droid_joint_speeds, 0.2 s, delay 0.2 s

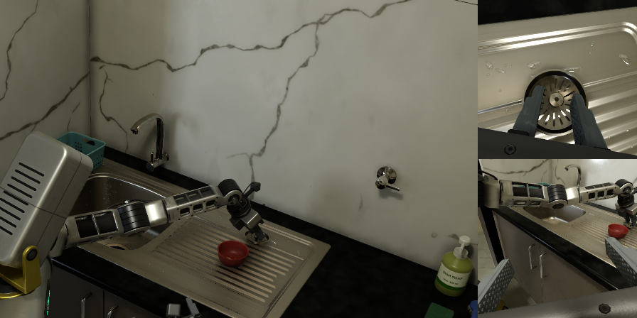R joints 42 29 -8 121 -68 83 -40, 348 -67 1080, -8 97 -22, 96 14 26, 110. L joints 75 32 -36 31 -142 68 15, 691 474 882, 52 18 -84, 42 -91 6, 32. Torso joints 315. Camera 223 -1062 2021, 21 85 -48, 98 -19 10

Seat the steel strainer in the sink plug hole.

[0.00, 0.00, 0.00, 0.00, 0.00, 0.00, 0.00, 0.00, 0.00, 0.00, 0.00, -0.01, 0.00, 0.00, 0.00, 0.71, 0.000]
